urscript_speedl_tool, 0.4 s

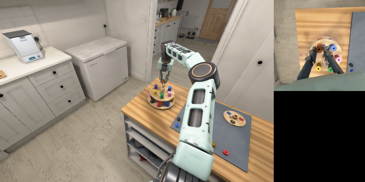R 206 542 756, 8 98 16, 92 -1 -40, 25. Base. Camera 1583, 0 65 76, 100 0 0

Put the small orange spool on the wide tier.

speedl(in_tool([-0.011, 0.001, 0.064, 0.00, 0.00, 0.00]), a=5)
rq_move(217)
set_base([0.000, 0.000, 0.000])
